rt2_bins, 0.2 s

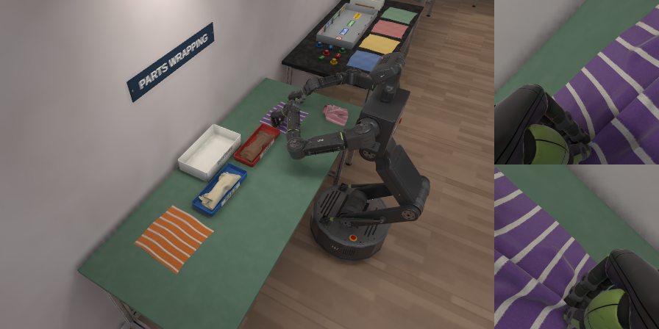R 557 -115 19, 2 0 -100, 100 7 2, 0, tips 15 39 125, 21 52 126, 4 51 125, -13 47 122, -27 49 109. L 563 72 18, 3 -1 -100, -98 17 -3, 0, tips 15 -38 125, 21 -49 125, 4 -48 125, -13 -46 122, -28 -49 110. Base. Camera -159 1555 1407, 37 -58 -73, -85 -53 -1

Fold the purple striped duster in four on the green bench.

0 127 128 138 128 128 128 255 128 128 128 128 128 128 128 128 128 128 128 128 128 128 128 128 129 139 128 128 128 255 128 128 128 128 128 128 128 128 128 128 128 128 128 128 128 128 128 128
